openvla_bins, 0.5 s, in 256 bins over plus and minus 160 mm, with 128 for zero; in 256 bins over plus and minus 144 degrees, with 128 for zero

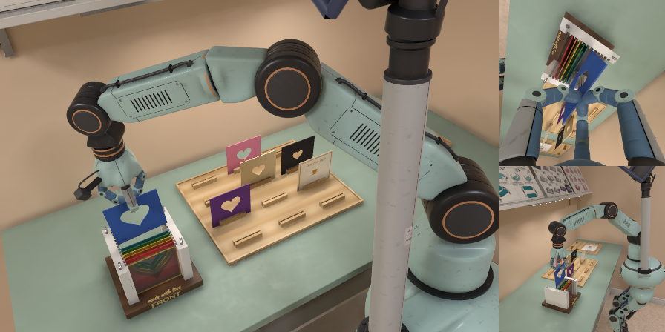R -257 81 931, 7 72 69, -49 -57 66, 0, tips 0 -10 132, 5 4 132, -6 4 132. Base. Camera 876, -4 -78 -62

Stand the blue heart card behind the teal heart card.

126 136 133 128 128 128 0 128 128 128 128 128 128 128 128 128 128 128 128
